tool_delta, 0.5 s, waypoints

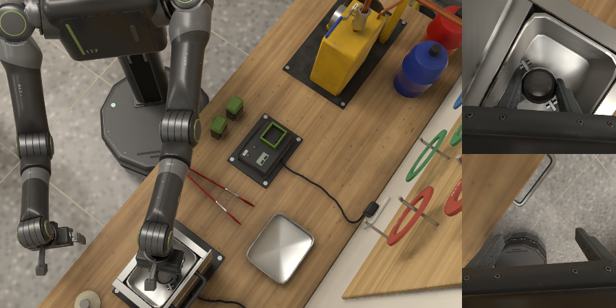R -491 1410 189, 0 100 0, -99 0 -14, 110. L -173 1295 94, -1 95 -32, -98 6 20, 49. Camera 1418, 0 95 31, 100 0 0

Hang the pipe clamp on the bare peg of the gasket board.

R500500499500500500500 L538475316526533483495
